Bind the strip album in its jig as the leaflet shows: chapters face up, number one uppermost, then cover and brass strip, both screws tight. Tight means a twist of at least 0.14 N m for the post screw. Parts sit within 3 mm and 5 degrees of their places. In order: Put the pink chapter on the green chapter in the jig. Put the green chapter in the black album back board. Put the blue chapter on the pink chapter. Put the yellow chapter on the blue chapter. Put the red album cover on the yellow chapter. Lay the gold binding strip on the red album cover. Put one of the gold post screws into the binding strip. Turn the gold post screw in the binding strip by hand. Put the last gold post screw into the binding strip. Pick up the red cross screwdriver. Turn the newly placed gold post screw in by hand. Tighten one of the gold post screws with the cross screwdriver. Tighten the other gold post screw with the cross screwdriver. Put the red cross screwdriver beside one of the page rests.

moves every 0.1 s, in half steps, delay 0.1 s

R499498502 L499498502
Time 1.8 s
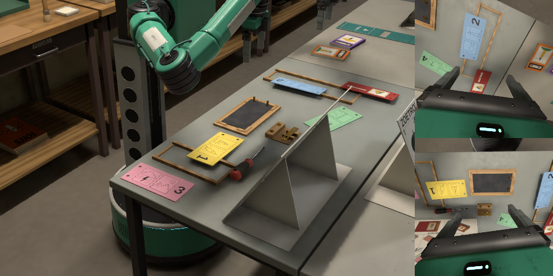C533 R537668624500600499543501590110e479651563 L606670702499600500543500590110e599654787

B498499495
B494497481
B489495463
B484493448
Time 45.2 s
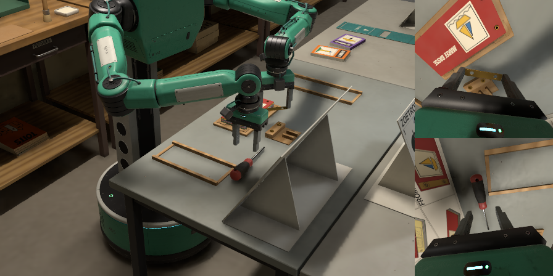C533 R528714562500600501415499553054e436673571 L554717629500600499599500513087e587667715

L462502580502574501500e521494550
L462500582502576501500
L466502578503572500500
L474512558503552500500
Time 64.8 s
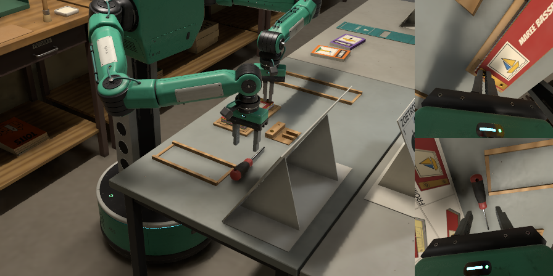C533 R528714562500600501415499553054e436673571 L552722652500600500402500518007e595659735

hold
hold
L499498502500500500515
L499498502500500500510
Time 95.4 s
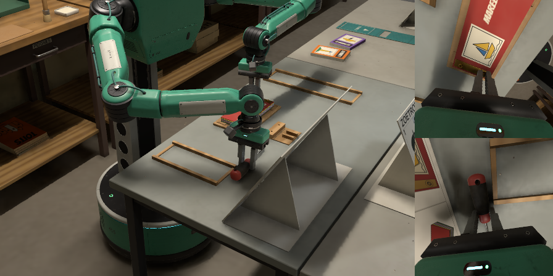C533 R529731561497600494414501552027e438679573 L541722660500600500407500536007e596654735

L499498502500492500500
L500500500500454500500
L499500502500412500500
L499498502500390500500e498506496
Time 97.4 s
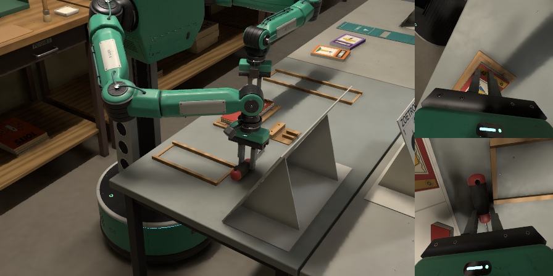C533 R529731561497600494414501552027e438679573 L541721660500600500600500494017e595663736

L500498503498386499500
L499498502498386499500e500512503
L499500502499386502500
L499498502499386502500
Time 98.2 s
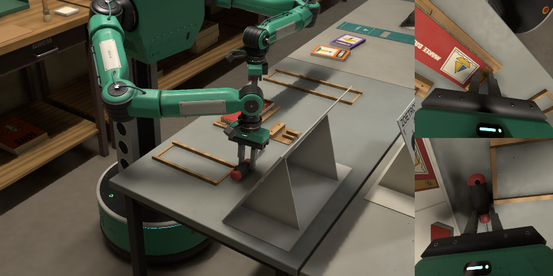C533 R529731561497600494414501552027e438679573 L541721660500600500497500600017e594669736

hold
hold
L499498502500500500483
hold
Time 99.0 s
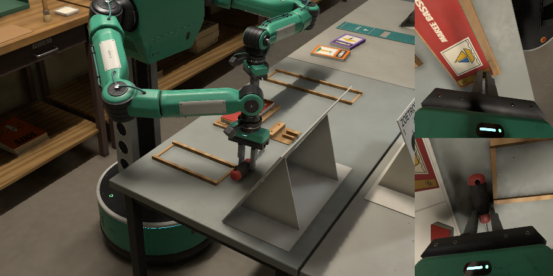C533 R529731561497600494414501552027e438679573 L541721660500600500467500595007e594672737

L499498502501588498500
L499498502501610498500
L499498502500614500500
L499498502500614500500
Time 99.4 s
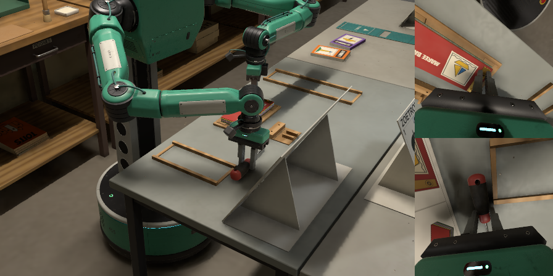C533 R529731561497600494414501552027e438679573 L541721660500600500530500596007e594669736

L499498502501614498500e503482497
L499498502501614498500
L499498502501614498500
L499498502500614500500
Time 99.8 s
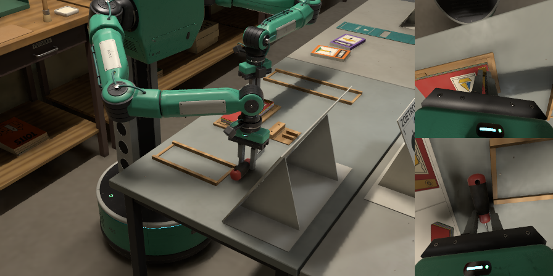C533 R529731561497600494414501552027e438679573 L541721660500600500591500542007e595665736

L497498500500612500500e501482496
L497498500501612498500
L497498500501614498500
L497498500501614498500
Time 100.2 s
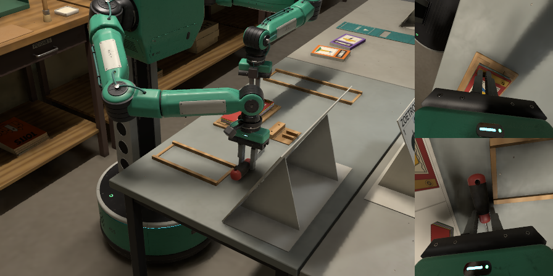C533 R529731561497600494414501552027e438679573 L541722661500600500592500462007e595662736

L497498500500614500500
L497498500500614500500
L497498500500614500500e499484494
L497498500501614498500
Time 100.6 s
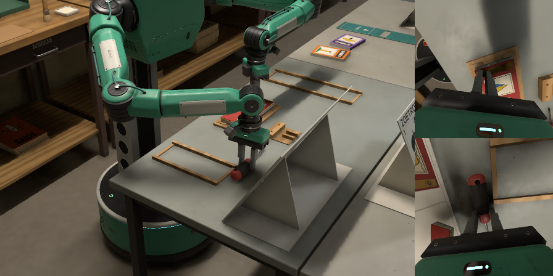C533 R529731561497600494414500552027e438679573 L541722660500600500534500406007e595660736

L496498502501614498500
L496498502500614500500
L496498502500614500500
L496498502500614500500e500490497
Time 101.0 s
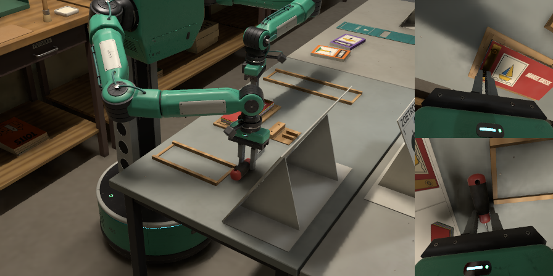C533 R529731561497600494414500552027e438679573 L541722660500600500453500412007e595658735

L496498502501614498500
L497498503501614498500
L497498503503614500500
L497498503502614501500e498490496
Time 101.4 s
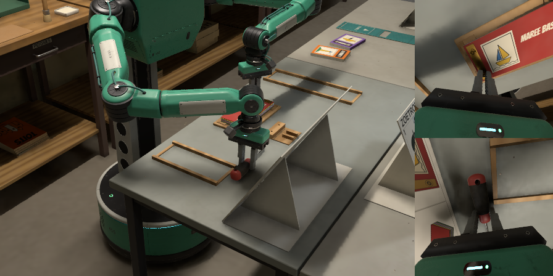C533 R529731561497600494414501552027e438679573 L541722660500600500403500475007e596656735

L497498503500608500500
L497498503500568500500
L497498503501526498500
hold
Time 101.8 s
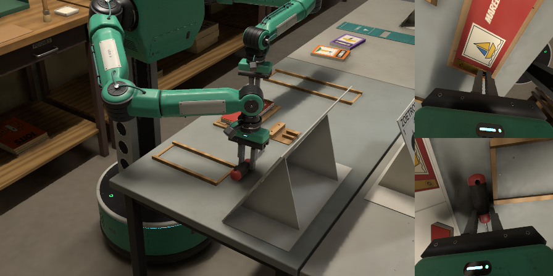C533 R529731561497600494414501552027e438679573 L541722660500600500406500535007e596654735

hold
L499498502500498500514
L499498502500498500510
hold
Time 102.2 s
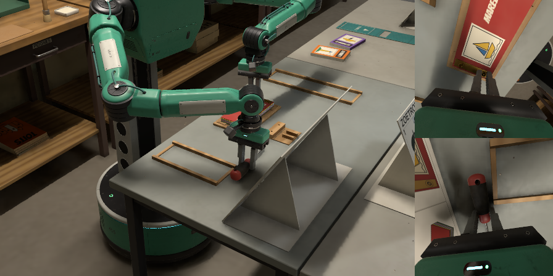C533 R529731561497600494414501552027e438679573 L541722660500600500407500536021e595654734

L499498502500500500500
L499498502500492500500
L500498503499454502500
L500498503499412502500e500508503
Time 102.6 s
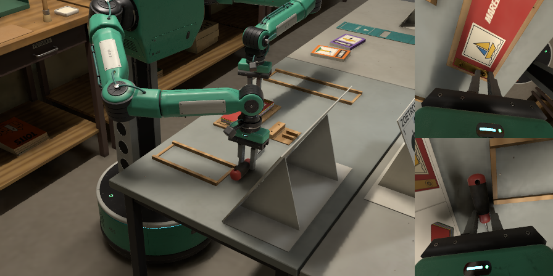C533 R529731561497600494414501552027e438679573 L540722660500600500405500530017e595654734

L500498503500390500500
L499498502500386500500
L499498502498386499500e500510500
L499500502497388500500
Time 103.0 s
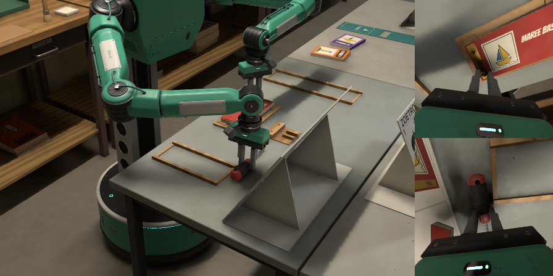C533 R529731561497600494414501552027e438679573 L541721660500600500411500454017e596656735

L499500502499388502500
L499500502499386502500e498508499
L499498502500386500500
L499498502500386500500
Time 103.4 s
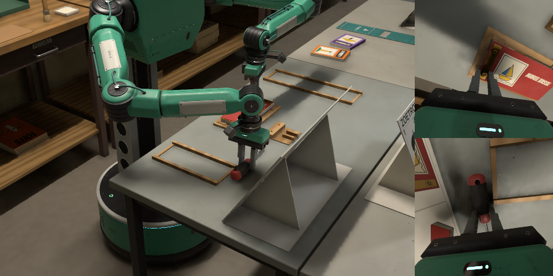C533 R529731561497600494414500552026e438679573 L541722660500600500474500403017e596658735

L499498502500386500500
L499498502500386500500e500508500
L499498502498386499500
L499498502497386500500
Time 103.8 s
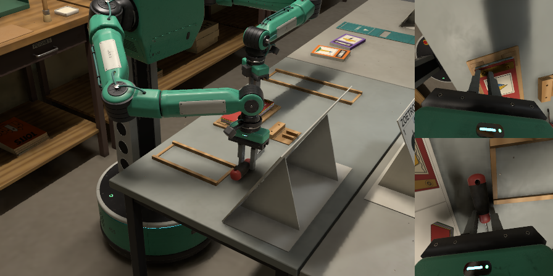C533 R529731561497600494414501552026e438679573 L541721660500600501554501416017e595660735

L499500502499386502500
L500500503499386502500e499512502
L499498502500388500500
L499498502500388500500
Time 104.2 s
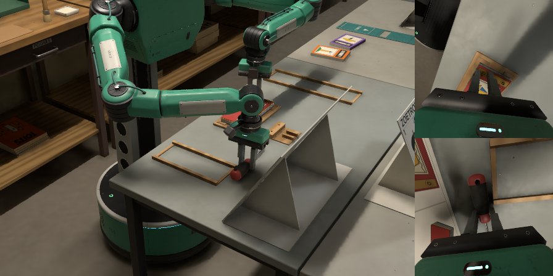C533 R529731561497600494414500552026e438679573 L541722660500600500599500484017e595663736

L499498502499386502500
L499500502497386500500e497512500
L499498502498386499500
L499498502500386500500
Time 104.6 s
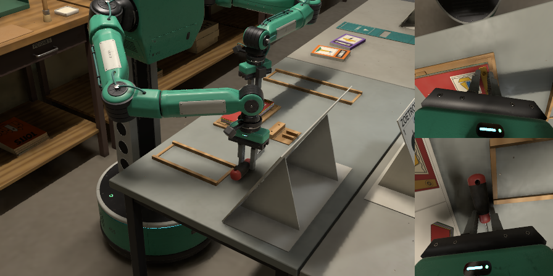C533 R529731561497600494414501552026e438679573 L541721660500600500579500562017e595665736

L499500502499386502500
L499500502497386500500e497514500
L500498503497386500500
L499498502500394500500
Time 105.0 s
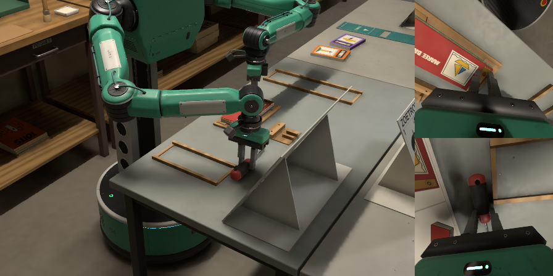C533 R529731561497600494414501552026e438679573 L541722660500600500507500600017e594669736

L499498502500434500500
L499498502500474500500
hold
L499500502500500500483
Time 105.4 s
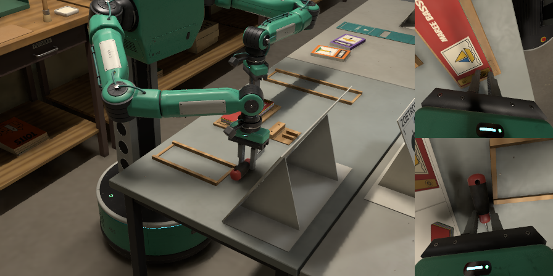C533 R529731561497600494414501552026e438679573 L541721660500600500467500594017e594671737

hold
hold
hold
L497498503500508500500
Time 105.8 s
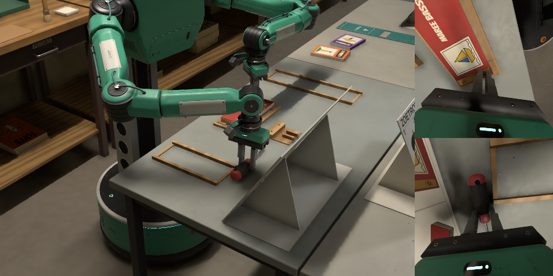C533 R529731561497600494414501552026e438679573 L541721660500600500467500594007e594671736

L497498503500548500500
L499498502500588500500e503484500
L499498502500610500500
L499498502500614500500
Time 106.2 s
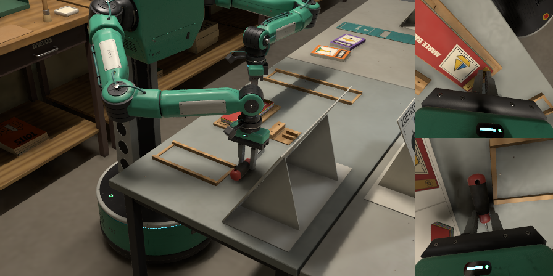C533 R529731561497600494414501552026e438679573 L541721660500600500509500600007e594670737

L499498502501614498500
L499498502501614498500e503484497
L499498502501614498500
L499498502500612500500
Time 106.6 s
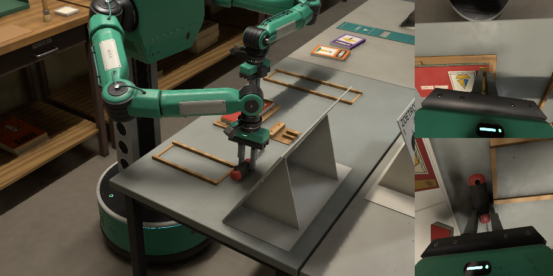C533 R529731561497600494414501552026e438679573 L541722660500600500580500560007e595666736

L499498502503614500500e503484497
L499498502501614498500
L499498502501614498500
L499498502500614500500e500488497
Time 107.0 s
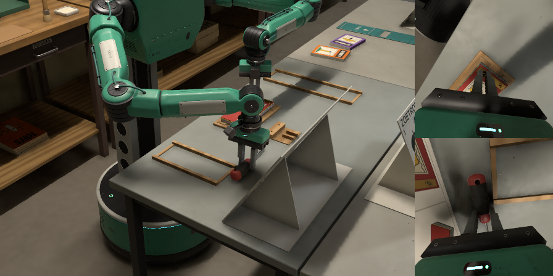C533 R529731561497600494414501552026e438679573 L541722660500600500598500481007e595663736

L497498500500614500500
L497498500501614498500
L497498500501614498500
L497498500500614500500e499484494
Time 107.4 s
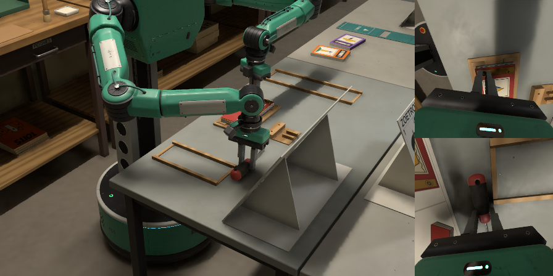C533 R529731561497600494414501552026e438679573 L541722660500600500552500415007e595661736

L497498500500614500500
L499498502500612500500
L499498502501614498500
L499498502501614498500
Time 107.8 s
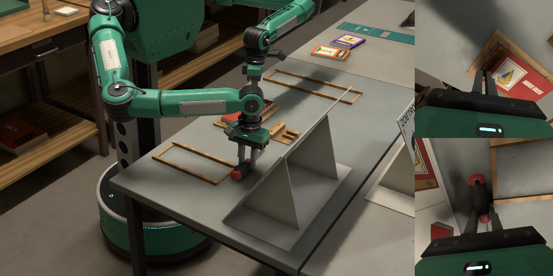C533 R529731561497600494414501552026e438679573 L541722660500600500473500404007e596658735

L499498502501614498500e498490493
L499498502500614500500
L499498502500614500500
L499498502501614498500e501488498
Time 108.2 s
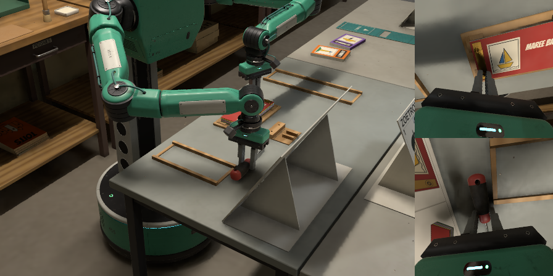C533 R529731561497600494414501552026e438679573 L541722660500600500410500456007e596656735

L499498502501614498500
L499498502503606500500
L499498502502566501500
L499498502500526500500
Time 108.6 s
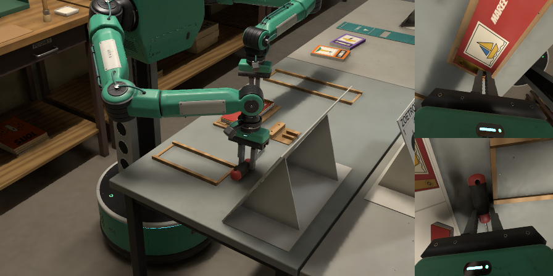C533 R529731561497600494414501552026e438679573 L541722660500600501405500531007e596654735

hold
hold
L499498502500500500514
L499498502500500500510
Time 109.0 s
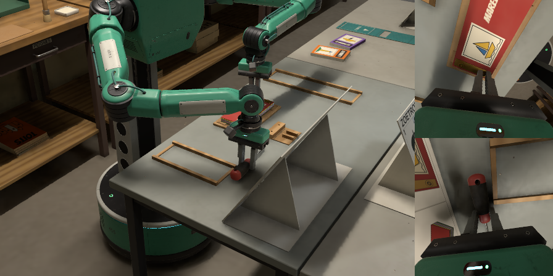C533 R529731561497600494414501552026e438679573 L541722660500600500407500536009e596654735

hold
hold
L499500502500492500500
L499500502500454500500
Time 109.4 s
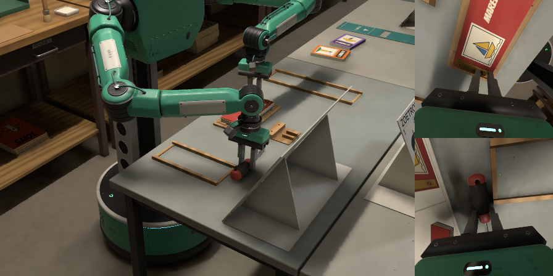C533 R529731561497600494414501552026e438679573 L541722660500600500406500535017e596654734

L499498502497412500500e498504499
L499498502497390500500
L500498503500386500500
L499500502500386500500
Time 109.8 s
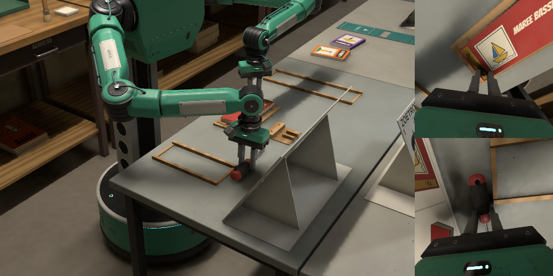C533 R529731561497600494414501552026e438679573 L541722660500600500404500473017e596655735

L499498502499386502500e498506499
L497498503497386500500
L499498502498386499500
L499500502500388500500
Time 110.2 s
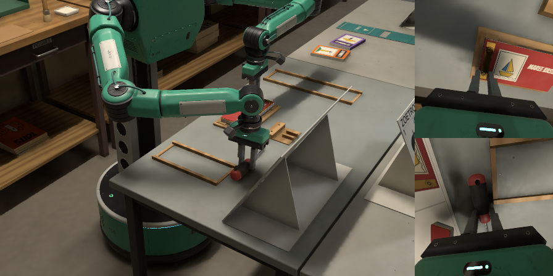C533 R529731561497600494414501552026e438679573 L541722660500600500455500411017e596656735

L499498502499386502500
L500498503499386502500e499510502
L499500502500386500500
L499498502500386500500
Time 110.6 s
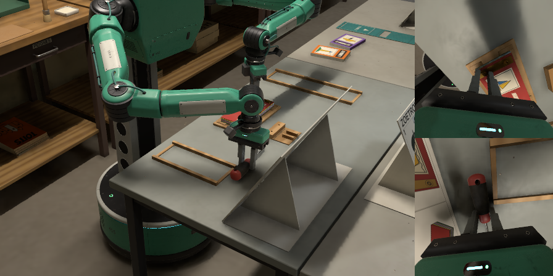C533 R529731561497600494414501552026e438679573 L541722660500600500535500407017e595659736

L499498502497386500500
L500498503497386500500e497510500
L499500502500386500500
L499498502500386500500
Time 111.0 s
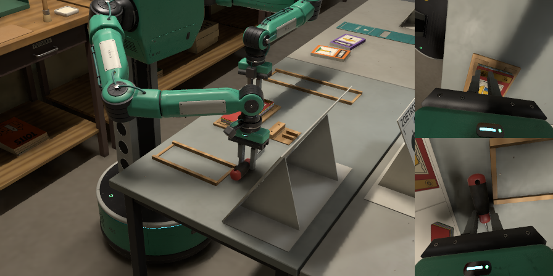C533 R529731561497600494414501552026e438679573 L541722660500600500593500464017e595662736

L499500502499386502500e499512502
L499500502499388502500
L499498502499388502500
L499498502498386499500
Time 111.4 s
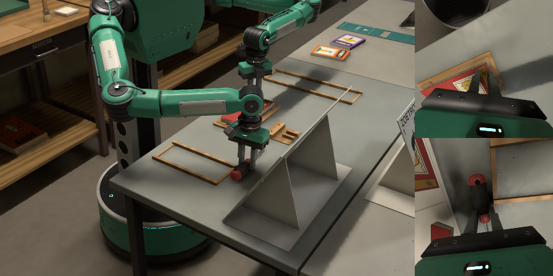C533 R529731561497600494414501552026e438679573 L540722660500600500590500544017e595664736

L499498502498386499500
L499500502499386502500e497514500
L499498502499386502500
L499498502499386502500
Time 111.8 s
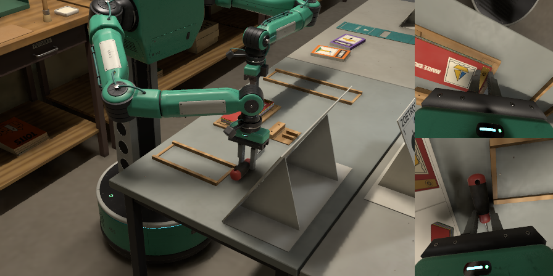C533 R529731561497600494414501552026e438679573 L541722660500600500528500596017e594668736

L499500502498394499500
L500498503498432499500e497506497
hold
L499498502500496500500
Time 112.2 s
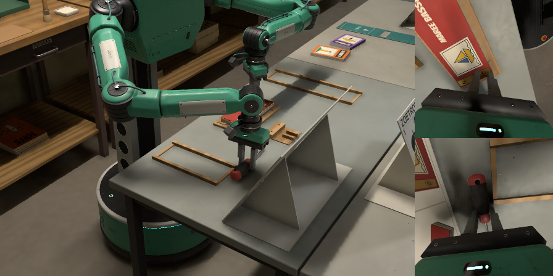C533 R529731561497600494414501552026e438679573 L541722660500600500467500595017e594671737

L499500502500500500483
hold
hold
hold
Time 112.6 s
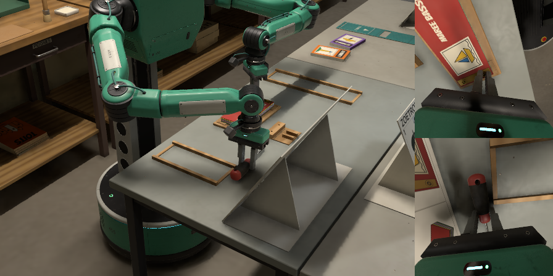C533 R529731561497600494414501552026e438679573 L541722660500600500467500594007e594671737

L499498502500508500500
L499498502500546500500
L499498502500588500500
L499498502500608500500
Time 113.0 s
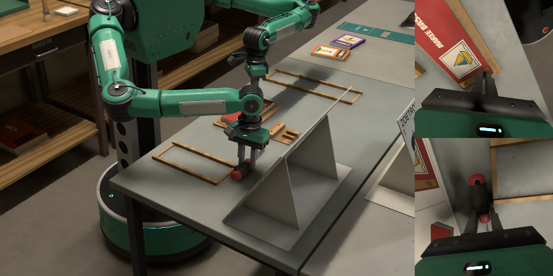C533 R529731561497600494414501552026e438679573 L541722660500600500489500599007e594670737

L499498502501612498500e503482497
L499498502501614498500
L499498502503614500500
L499498502503614500500
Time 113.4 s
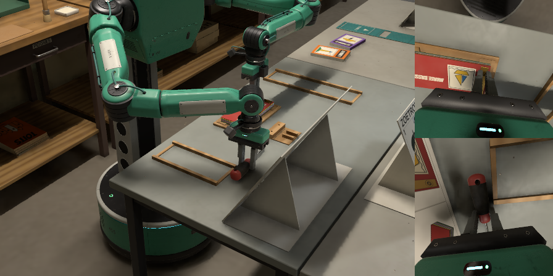C533 R529731561497600494414501552026e438679573 L541722660500600499566500575007e595667737

L499498502501614498500e503482497
L499498502500614500500
L499498502500614500500
L499498502501614498500
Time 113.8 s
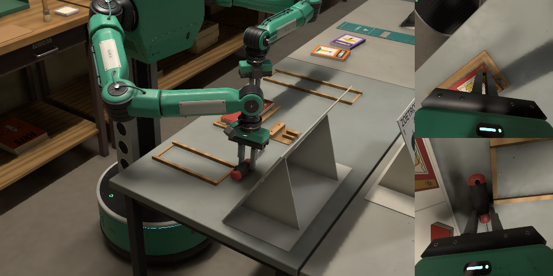C533 R529731561497600494414501552026e438679573 L541722660499600500600501502007e595664736

L499498502501614498500e499486492
L499498502501612498500
L499498502500614500500
L499498502500614500500e501486498
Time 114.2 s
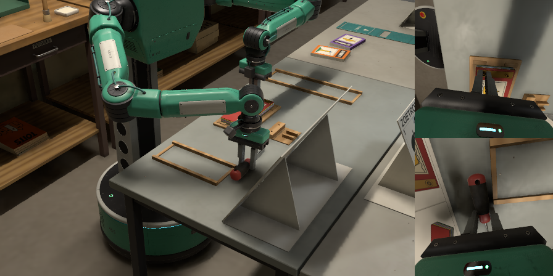C533 R529731561497600494414501552026e438679573 L541722660500600500569500428007e595661736

L499498502501614498500
L499498502501614498500
L499498502500614500500
L499498502500614500500e500488497
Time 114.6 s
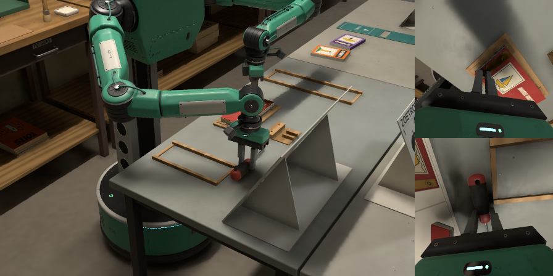C533 R529731561497600494414501552026e438679573 L541722660500600501493501400007e595659735

L499498502501614498500
L499498502501614498500
L499498502500614500500
L499498502500614500500e502488501
